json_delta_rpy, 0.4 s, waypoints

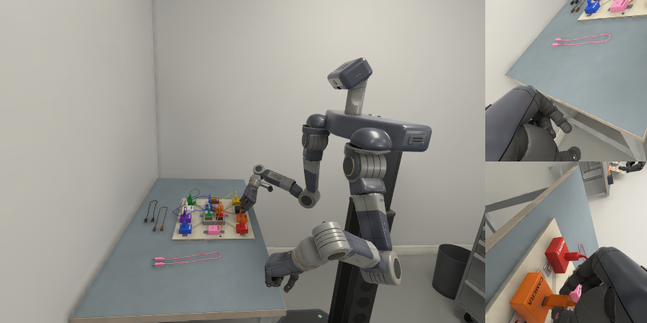R 395 -278 868, 57 7 -82, -4 100 5, 6, tips 16 32 124, 15 60 126, 7 45 63, -10 43 56, -22 42 51. L 360 367 965, -8 -11 -99, -82 57 0, 9, tips 14 -30 124, 15 -64 125, 6 -44 74, -10 -40 66, -21 -39 60. Base. Camera 556 951 1485, -11 -96 -27, -99 10 5

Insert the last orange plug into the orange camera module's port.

{"right": {"position": {"x": 0.2, "y": -0.5, "z": -3.2}, "rotation": {"roll": 4.3, "pitch": 0.1, "yaw": -1.0}, "grip": 0.00, "thumb": {"thumb_x": 1.6, "thumb_y": 11.0, "thumb_z": -3.0}, "index": {"index_x": 2.0, "index_y": -10.1, "index_z": -3.1}, "middle": {"middle_x": -0.1, "middle_y": 0.3, "middle_z": 0.7}, "ring": {"ring_x": -0.1, "ring_y": 0.3, "ring_z": -0.1}, "little": {"little_x": 0.4, "little_y": 0.0, "little_z": -0.1}}, "left": {"position": {"x": 0.1, "y": 0.3, "z": -0.4}, "rotation": {"roll": -0.1, "pitch": 0.0, "yaw": 0.0}, "grip": 0.09, "thumb": {"thumb_x": 0.3, "thumb_y": -0.6, "thumb_z": -0.1}, "index": {"index_x": -0.6, "index_y": 0.3, "index_z": -0.2}, "middle": {"middle_x": -0.4, "middle_y": -0.3, "middle_z": -0.3}, "ring": {"ring_x": 0.0, "ring_y": 0.0, "ring_z": 0.1}, "little": {"little_x": 0.2, "little_y": 0.0, "little_z": 0.0}}, "base": {"forward": -0.1, "left": 0.1, "turn_left": 0.0}}
